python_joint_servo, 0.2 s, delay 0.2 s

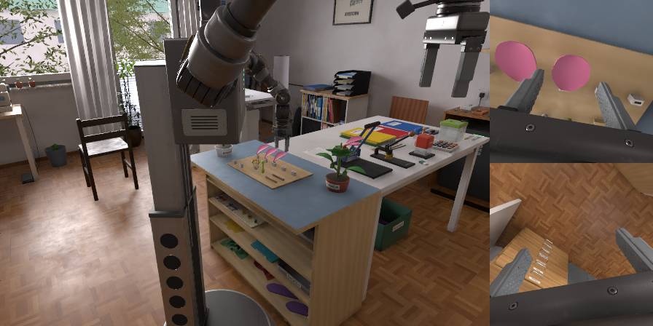R joints 145 28 -139 87 -77 47 134, 531 -344 590, 0 0 -100, 0 100 0, 110. L joints 78 82 -126 82 -42 4 -49, 302 674 107, 0 0 -100, 63 -78 0, 70. Torso joints 862. Base. Camera 196 -957 681, -6 92 -38, 100 5 -2
right.servo_j([2.524, 0.485, -2.422, 1.524, -1.349, 0.818, 2.337])
right.gripper.move(0.110)
left.servo_j([1.353, 1.426, -2.193, 1.425, -0.735, 0.076, -0.849])
left.gripper.move(0.070)
torso.move(0.862)
base.move(0.000, 0.000, 0.000)

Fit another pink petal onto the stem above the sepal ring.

right.servo_j([2.524, 0.485, -2.423, 1.523, -1.349, 0.818, 2.336])
left.servo_j([1.175, 1.363, -2.128, 1.351, -0.626, 0.096, -0.829])
